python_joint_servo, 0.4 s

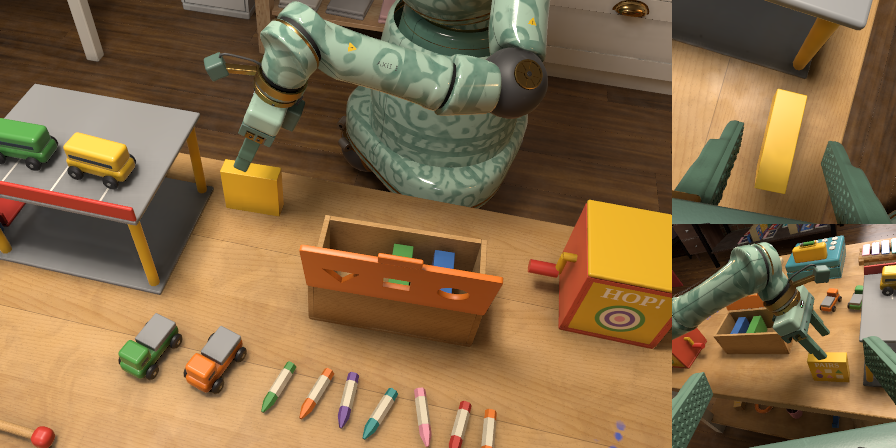R joints 131 38 -105 134 42 -29 -98, 498 49 371, 33 86 -39, 92 -39 -9, 110. L joints 58 43 -32 102 90 -102 -156, 624 255 135, 28 -26 -92, -66 -75 1, 58. Torso joints 88. Camera 882 902 780, -35 -54 -77, -85 52 2
right.servo_j([2.283, 0.667, -1.839, 2.338, 0.734, -0.507, -1.705])
right.gripper.move(0.110)
left.servo_j([1.012, 0.754, -0.566, 1.782, 1.575, -1.786, -2.721])
left.gripper.move(0.058)
torso.move(0.088)

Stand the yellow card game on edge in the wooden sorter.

left.servo_j([0.935, 0.689, -0.576, 1.682, 1.437, -1.652, -2.858])
